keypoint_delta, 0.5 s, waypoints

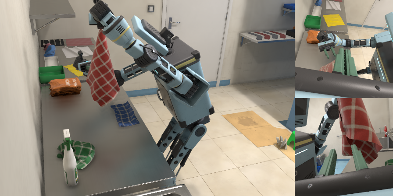R -289 670 1662, 64 -17 -75, -76 2 -65, 34. L -230 381 1539, -11 52 84, 99 0 13, 2. Base. Camera 1887, 2 46 89, 100 -3 0

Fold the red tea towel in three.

R496522456513480529529477525 L500500500505500501496500499 B500500500
